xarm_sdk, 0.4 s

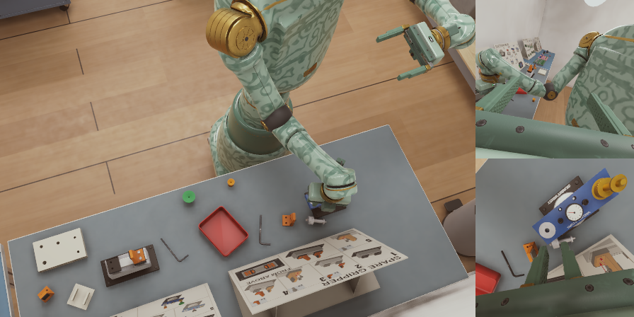R 447 -253 996, -6 2 -100, 75 66 -3, 21. L 326 65 1299, -37 -93 -7, -93 36 9, 110. Base. Camera 530 -770 2288, -25 31 -92, 69 72 5
right.set_servo_cartesian([446.6, -253.2, 995.5, -178.3, -3.3, 130.9])
right.set_gripper_position(165)
left.set_servo_cartesian([326.2, 64.9, 1299.2, 128.0, -83.5, -59.4])
left.set_gripper_position(850)
base.move(0.0, 0.0, 0.0)

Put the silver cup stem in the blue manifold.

right.set_servo_cartesian([464.0, -259.3, 992.6, -181.4, -5.9, 172.5])
left.set_servo_cartesian([326.4, 65.1, 1299.4, 128.3, -83.6, -59.7])
